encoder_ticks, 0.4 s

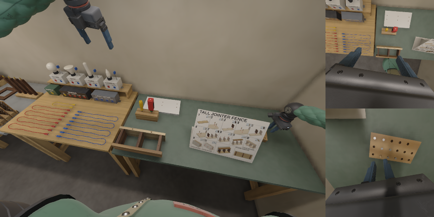R joints 60 75 -88 81 86 -62 -84, 673 -739 114, 0 0 -100, 100 2 0, 22. L joints 92 61 -64 122 -88 106 44, 659 298 673, 26 0 -97, -26 -96 -7, 100. Torso joints 901. Base. Camera 143 2 859, 67 5 -74, 7 -100 0
2729,2903,1048,2974,3029,1347,1094,22,3094,2738,1319,3433,1044,3248,2550,100,901,0,0,2048

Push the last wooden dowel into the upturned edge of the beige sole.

2702,2879,1048,2933,3029,1376,1078,22,3094,2739,1320,3433,1044,3248,2549,100,901,0,0,2048
